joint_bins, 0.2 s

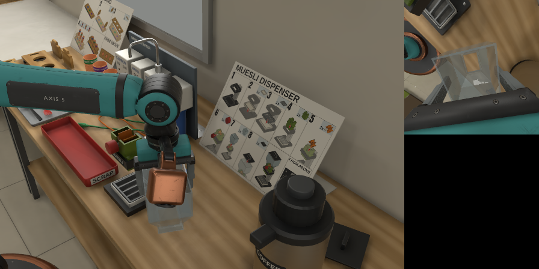R joints 32 -4 100 0 84 77, 532 -296 199, 0 0 -100, 95 -33 0, 100. Base. Camera 245 -946 835, 42 71 -57, 86 -51 0

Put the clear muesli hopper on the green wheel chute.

118 123 121 127 140 125 206 128 128 128
